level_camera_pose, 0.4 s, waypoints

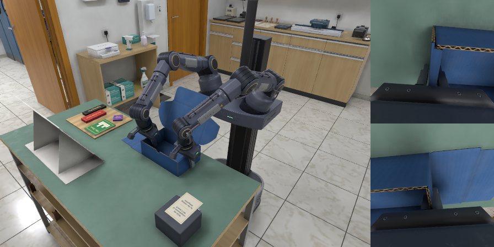R -154 751 1010, 21 95 24, -76 0 65, 3. L 25 752 861, 15 97 17, -75 0 66, 17. Base. Camera 770, 0 53 85, 100 0 0
R461688502521595524424500565003 L506688465515597517425500566017 B500500500

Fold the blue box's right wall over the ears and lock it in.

R462690504522594526424500565001 L507692466518596520424500565027
